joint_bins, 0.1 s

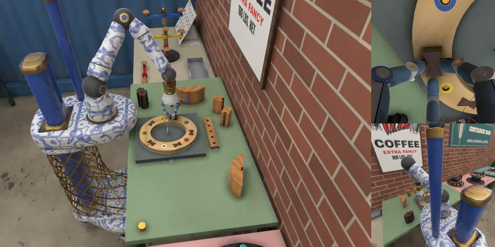R joints -52 40 -51 128 54 37 105, 414 46 72, 1 -2 -100, -81 -58 1, 25, tips 0 -21 146, 19 10 146, -17 10 146. Torso joints 584. Base. Camera 355 -1145 1068, 8 74 -67, 99 -13 -2

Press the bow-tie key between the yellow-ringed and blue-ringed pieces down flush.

126 126 125 128 125 130 130 46 128 128 128 128 128 128 128 128 128 128 128 128 128
